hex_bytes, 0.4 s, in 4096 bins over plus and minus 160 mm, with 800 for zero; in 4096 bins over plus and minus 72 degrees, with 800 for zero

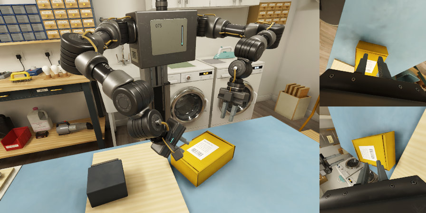R 64 390 454, 54 73 43, -58 69 -45, 22. L 278 386 628, -20 96 -19, 62 -3 -79, 28. Base. Camera 1304, -2 45 89, 100 5 0

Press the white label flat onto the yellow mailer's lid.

7E06BFB4786F81F81EFFF49A81CAC88087F9828C6A800800800
